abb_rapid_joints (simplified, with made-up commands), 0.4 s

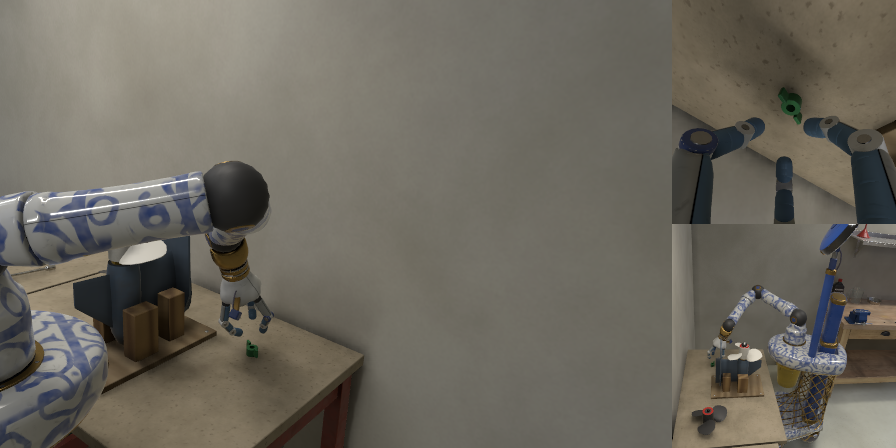R joints 32 75 65 109 -104 52 -30, 568 140 79, 34 9 -93, -39 92 -5, 44, tips 0 -30 147, 26 15 146, -26 15 146. Torso joints 529. Base. Camera 35 -729 635, 63 72 -29, 77 -63 9
MoveAbsJ [31.7,74.5,64.7,108.6,-104.1,51.8,-30.1], v10, fine, tool0;
g_MoveTo 44.5;
Set_thumb [0.0,-30.2,146.8];
Set_index [26.1,15.5,146.4];
Set_middle [-26.0,15.4,146.2];
Set_torso [528.7];
Set_base [0.0,0.0,0.0];

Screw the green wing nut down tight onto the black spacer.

MoveAbsJ [30.9,74.9,64.5,107.0,-101.7,52.4,-32.2], v20, fine, tool0;
g_MoveTo 45.2;
Set_thumb [0.0,-30.3,146.8];
Set_index [26.2,15.5,146.4];
Set_middle [-26.1,15.4,146.2];
Set_base [0.0,-0.2,0.0];
